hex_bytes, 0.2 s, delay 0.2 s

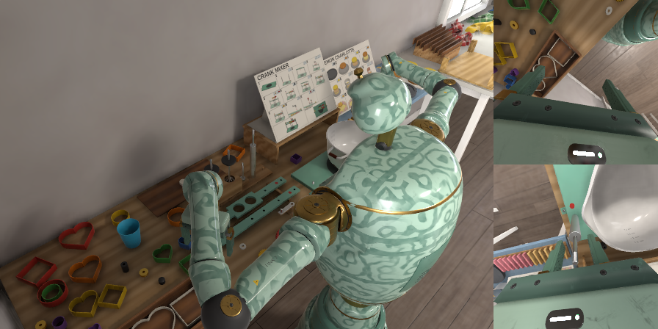R 580 904 1453, -1 100 0, -75 -1 -66, 44. L -101 825 641, 0 100 -1, 95 0 -31, 110. Base. Camera 1943, 0 65 76, 100 0 0

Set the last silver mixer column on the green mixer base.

7DD83B6857EF8087C4990800800800800800800000800800800
